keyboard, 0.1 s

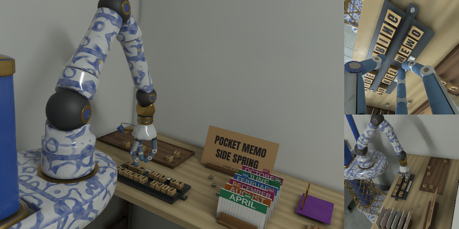R -57 535 1092, 3 100 1, 54 -3 84, 26, tips 0 -44 147, 8 4 146, -9 5 147. Base. Camera 611, 3 30 95, 99 -10 0

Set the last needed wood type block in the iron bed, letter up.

> a9 r1 w25 e1
